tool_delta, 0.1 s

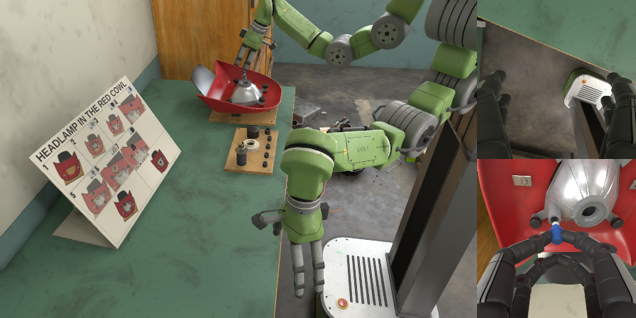R -2 595 1363, -42 91 1, -9 -4 -100, 6, tips 18 -10 145, 18 12 146, -18 5 145, -18 -4 145. L 103 605 462, 0 100 0, -20 0 98, 126, tips 18 74 147, 18 -74 147, -18 -74 147, -18 74 147. Base. Camera 730, -1 61 79, 100 2 0

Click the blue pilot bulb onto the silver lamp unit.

R506499511498499501494t500536474i500447452m500453454r500547454 L500500500 B500500500
